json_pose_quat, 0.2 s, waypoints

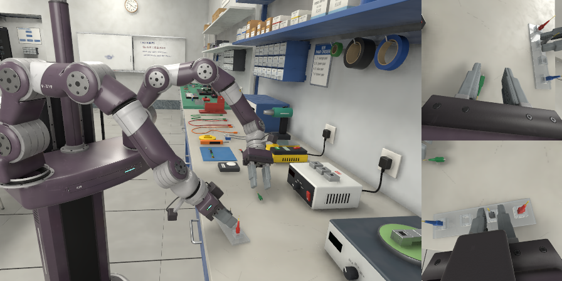R 504 133 28, 38 61 -70, 85 -53 0, 22. L 496 330 55, 48 -55 -69, -62 -76 18, 39. Camera 835 -402 440, -58 76 -29, 79 61 4
{"right": {"position": [0.504, 0.133, 0.028], "rotation": [0.187, -0.806, -0.446, -0.341], "gripper": 0.022}, "left": {"position": [0.496, 0.330, 0.055], "rotation": [0.207, 0.876, -0.275, 0.338], "gripper": 0.039}}

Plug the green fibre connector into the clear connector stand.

{"right": {"position": [0.503, 0.133, 0.026], "rotation": [0.187, -0.808, -0.446, -0.338], "gripper": 0.016}, "left": {"position": [0.491, 0.344, 0.052], "rotation": [0.175, 0.852, -0.323, 0.372]}}
